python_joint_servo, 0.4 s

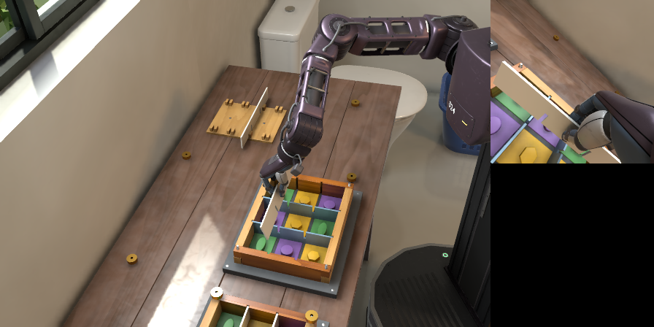R joints 103 7 -116 78 82 -73 104, 564 21 118, -18 11 -98, 85 -49 -21, 0, tips 13 35 104, 20 45 106, 5 46 105, -9 36 47, -18 35 43. Torso joints 651. Base. Camera 765 948 1076, -10 -74 -67, -98 20 -7
arm.servo_j([1.790, 0.117, -2.030, 1.358, 1.435, -1.274, 1.808])
arm.gripper.move(0.000)
arm.move_thumb(0.013, 0.035, 0.104)
arm.move_index(0.020, 0.045, 0.106)
arm.move_middle(0.005, 0.046, 0.105)
arm.move_ring(-0.009, 0.036, 0.047)
arm.move_little(-0.018, 0.035, 0.043)
torso.move(0.651)
base.move(0.000, 0.000, 0.000)

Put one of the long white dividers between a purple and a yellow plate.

arm.servo_j([1.747, 0.075, -2.032, 1.320, 1.412, -1.264, 1.827])
arm.move_thumb(0.020, 0.074, 0.076)
arm.move_index(0.014, 0.022, 0.093)
arm.move_middle(0.003, 0.026, 0.092)
